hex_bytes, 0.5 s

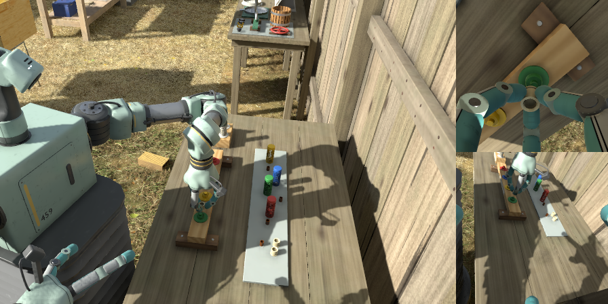R -202 597 425, 49 35 80, 82 12 -56, 142, tips 0 -82 147, 71 41 147, -71 41 147. L -44 777 794, 0 100 0, -37 0 -93, 12, tips 0 12 146, 13 -7 147, -12 -8 146. Base. Camera 877, 2 59 80, 100 -4 0

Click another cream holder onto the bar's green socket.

7FF8058018008008000008008008008008008008008008007F282F86B800800800EB7800800800800800800800800800800800800
